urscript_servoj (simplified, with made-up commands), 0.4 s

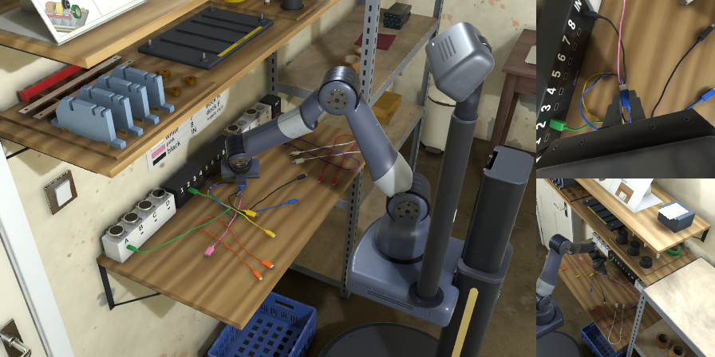R joints -16 39 85 -35 55 96, 565 38 981, 25 -42 -88, -87 -50 0, 16. Torso joints 528. Base. Camera -216 1256 2085, 39 -69 -60, -88 -48 -1
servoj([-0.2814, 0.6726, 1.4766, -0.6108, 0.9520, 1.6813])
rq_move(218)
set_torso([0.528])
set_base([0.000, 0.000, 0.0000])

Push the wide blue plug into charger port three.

servoj([-0.2351, 0.6826, 1.4624, -0.4706, 0.6134, 0.9145])
rq_move(255)
set_base([0.000, 0.000, 0.0003])
